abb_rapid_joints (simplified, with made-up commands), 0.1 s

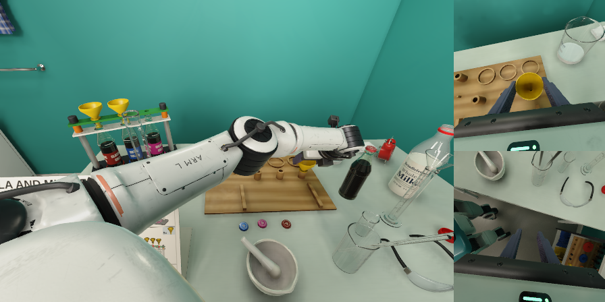R joints 125 58 -113 127 106 -74 11, 377 -190 196, 12 17 -98, 81 -59 0, 42. L joints 87 1 -115 28 -110 66 -98, 753 238 88, 46 45 -77, 69 -72 -1, 69. Torso joints 398. Base. Head 44 35. Camera 134 61 534, 59 57 -57, 69 -72 0
T_ROB_R: MoveAbsJ [125.1,58.3,-113.3,127.4,106.3,-73.6,10.9], v10, fine, tool0;
T_ROB_R: g_MoveTo 42.2;
T_ROB_L: MoveAbsJ [87.4,0.9,-114.8,27.6,-109.7,66.0,-98.2], v10, fine, tool0;
T_ROB_L: g_MoveTo 69.2;
Set_torso [397.9];
Set_base [0.0,0.0,0.0];
Set_head [43.9,35.0];

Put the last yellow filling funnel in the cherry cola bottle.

T_ROB_L: MoveAbsJ [89.3,1.9,-114.5,29.7,-109.3,67.4,-98.1], v100, fine, tool0;
T_ROB_L: g_MoveTo 66.7;
Set_head [43.8,35.0];
